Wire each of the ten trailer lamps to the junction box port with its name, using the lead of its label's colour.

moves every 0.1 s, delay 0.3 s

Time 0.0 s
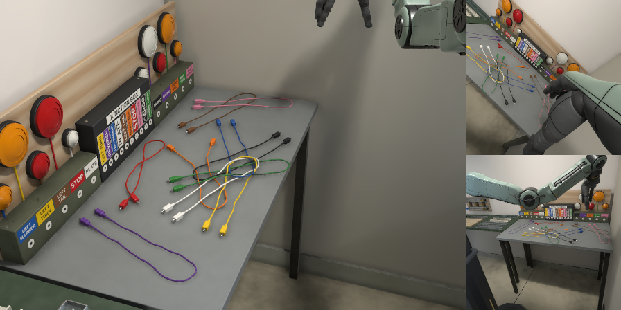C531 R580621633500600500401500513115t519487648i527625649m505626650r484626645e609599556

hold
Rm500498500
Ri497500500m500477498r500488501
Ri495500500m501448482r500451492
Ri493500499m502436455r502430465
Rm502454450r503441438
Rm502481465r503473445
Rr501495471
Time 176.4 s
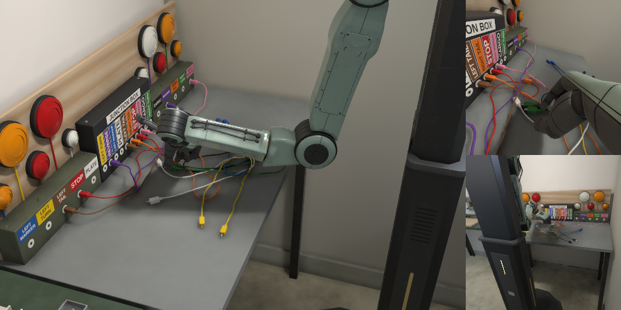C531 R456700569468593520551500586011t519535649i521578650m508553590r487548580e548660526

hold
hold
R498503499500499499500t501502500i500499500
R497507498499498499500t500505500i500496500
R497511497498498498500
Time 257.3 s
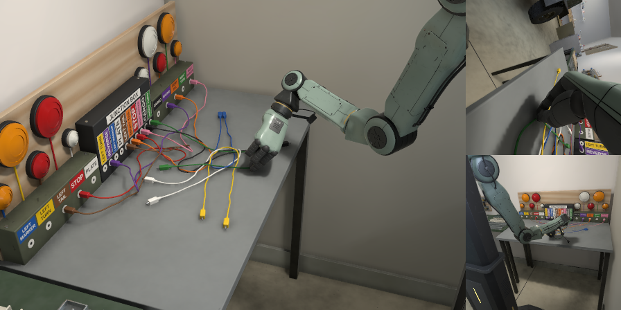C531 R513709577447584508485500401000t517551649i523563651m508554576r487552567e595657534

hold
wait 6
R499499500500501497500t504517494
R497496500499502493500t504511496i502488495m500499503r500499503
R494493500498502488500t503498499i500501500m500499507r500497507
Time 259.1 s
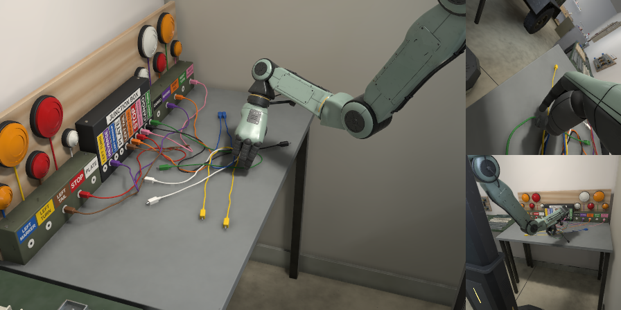C531 R509706577482598504478500402002t519541648i521572650m508552589r487549579e581650543

R491501501497502486500
R493504501498501489500
R495507500499501493500
R497508500499501496500
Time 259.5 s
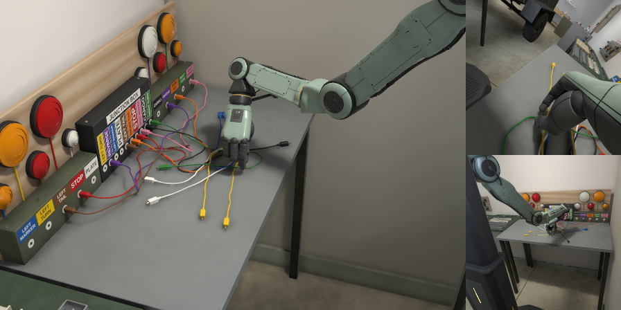C531 R505707577507600498476500403003t519540648i521572650m508553590r487549580e568641551

R498506500500500498500
hold
hold
hold
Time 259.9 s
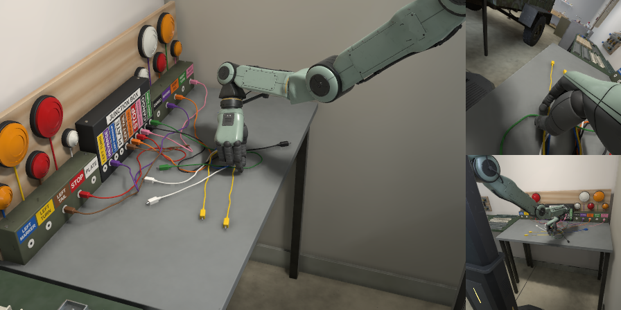C531 R504709578517598495474500403003t519540648i521572650m508553590r487549580e560632556

Rt500501500
Rt500504500i501497500
hold
Rt499505500i500496500
Rt500505500i500497500
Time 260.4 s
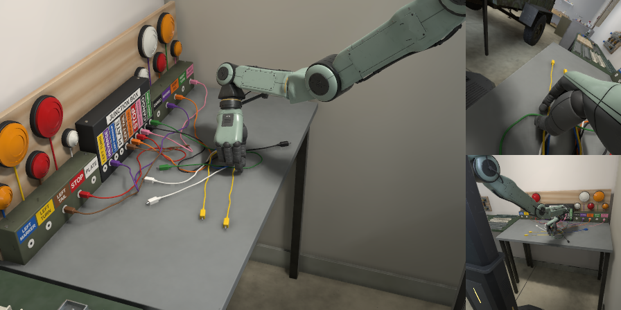C531 R503709578517598496475501403003t520540648i521572650m508553590r487549580e559631556

Rt500505500i500496500
Rt500505500i501496501
Rt500505500i501496501
Rt500506499i501494499
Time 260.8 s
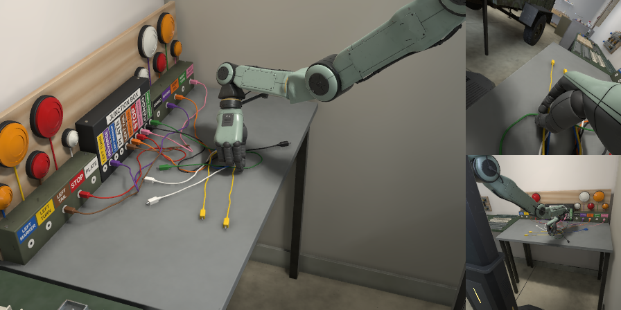C531 R503709578517598496475501403000t520544649i522568650m508553590r487549580e559631557

Rt500507499i501493498
Rt500506498i500495498m500500499
Rt500510497i501491497m500500497r500500497
Rt501513495i502489496m500499496r500500496
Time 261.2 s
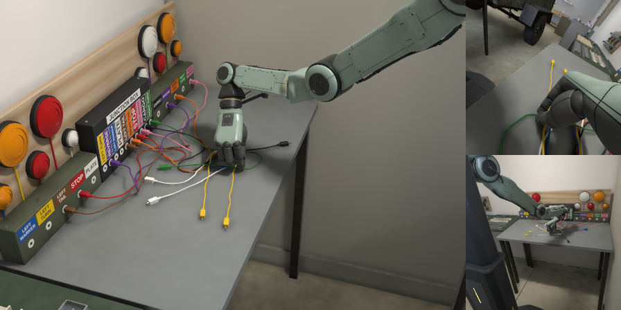C531 R503709578517598496475501403000t520548650i523564651m508553590r487549580e559631557

Rm500500496
Rm500500496r500500497
Rm500500496r500500497
Rm500500496r500500497
R501501499m500500496r500501497
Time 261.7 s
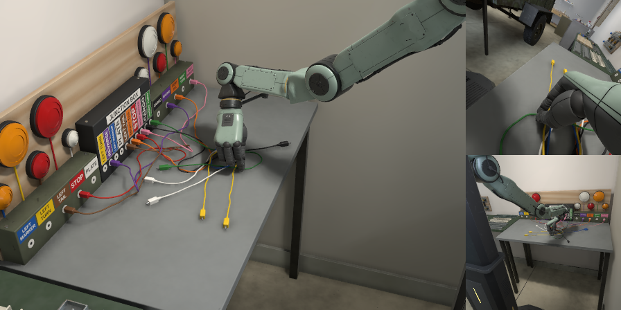C531 R503709578517598496475501403000t520549649i523562650m508552586r487549576e559631556

R504501499m500500496r500501497
R508501499500501501500m500500496r500501497
R512501499500501502500r500501497
R516501498500501502500m500501498
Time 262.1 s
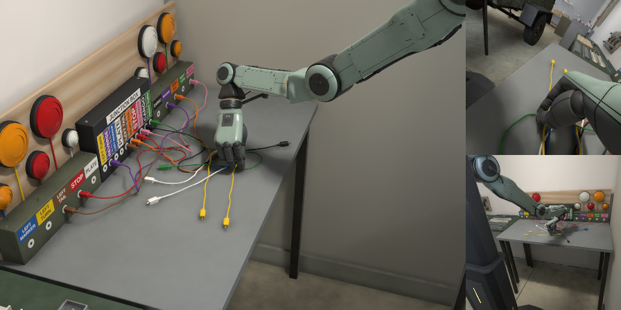C531 R503709578517598496475501403000t520549649i523562650m508553581r487549572e559631556

R519501498500502503500r500501498
R520500498501503504500m500501499r500501499
R523500498501504504500
R524500498501505505500
